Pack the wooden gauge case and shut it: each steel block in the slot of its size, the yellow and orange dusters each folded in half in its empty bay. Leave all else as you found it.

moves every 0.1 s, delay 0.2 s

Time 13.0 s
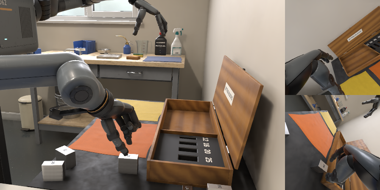C517 R492577392540592495528493596021t517519623i526571624m506543574r487540567e383523351 L509510510500600499401500512096t517513622i529394623m506393625r482393621e427470585

R501517502
R500515501
R500512501
R500507500
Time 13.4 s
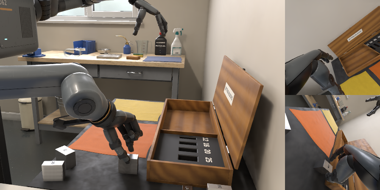C517 R493584393540592495528493596023t517519623i526574625m506543575r487540567e385527353 L509510510500600499401500512096t517513622i529394623m506393625r482393621e427470585

hold
hold
Ri500499500
Rt500506500i500494500
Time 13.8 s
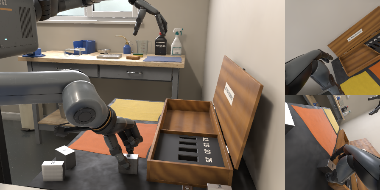C517 R493587393540592495528493596023t517519623i526574625m506543575r487540567e385528354 L509510510500600499401500512096t517513622i529394623m506393625r482393621e427470585

Rt500511500i499489500
Rt500511500i499489500
Rt500503499i500497499r500500499
Rt501510497i499491496m500500498r500500497
Rt502520493i498481492m500500497
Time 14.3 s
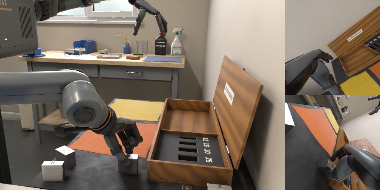C517 R493587393540592495528493596010t517527624i525564625m506543575r487540567e385528354 L509510510500600499401500512096t517513622i529394623m506393625r482393621e427470585

Rt503525492i498477491r500500497
Rt503523492m500500497r500500497
R500490500t503524492i498477491m500500497r500500497
R500478500t504524492m500500497r500500497
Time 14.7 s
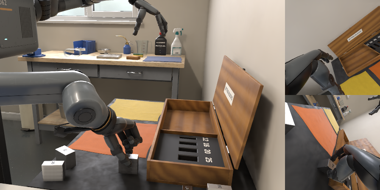C517 R493587393540592495528493596008t516529623i525563624m506544572r487540564e385528354 L509510510500600499401500512096t517513622i529394623m506393625r482393621e427470585

R500465500i498477490m500500497r500500497
R500457501500501500500
R512458503500502500500t506523493i498478491m500500497r500501497
R529466506500502500500
